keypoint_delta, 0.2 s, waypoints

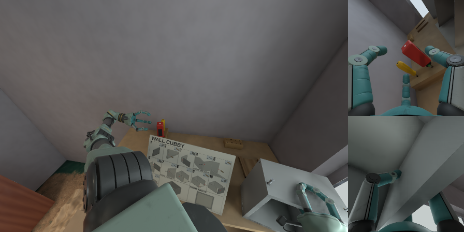R 460 448 182, 37 0 93, 0 -100 0, 7, tips 0 -18 145, 3 6 145, -5 7 143. L -171 476 588, 99 14 -8, -12 30 -95, 87, tips 0 52 146, 45 -26 146, -45 -25 147. Base. Head 57 36. Camera 1506, 0 59 81, 100 0 0

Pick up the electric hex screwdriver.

R500500500500545499500456500t500540468i460473442m538474449 L506543488511481514488530525t500500500i500500500m500500500 B500500500 E499500
